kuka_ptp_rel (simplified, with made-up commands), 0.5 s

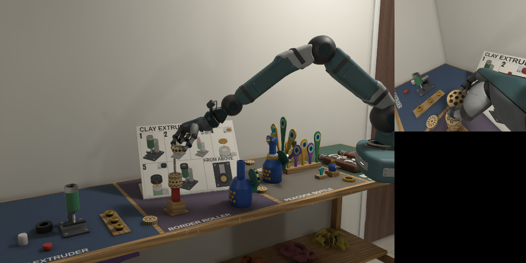R joints -13 40 87 -2 58, 774 201 1031, 35 60 -72, 87 -50 0, 27, tips 15 18 124, 15 75 125, 6 45 63. Torso joints 634. Base. Camera 431 1407 1328, 22 -96 -19, -98 -22 -2

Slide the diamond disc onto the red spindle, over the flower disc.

PTP_REL {A1 -0.84, A2 2.50, A3 -2.61, A4 -0.09, A5 0.16}
GRIP(11.6)
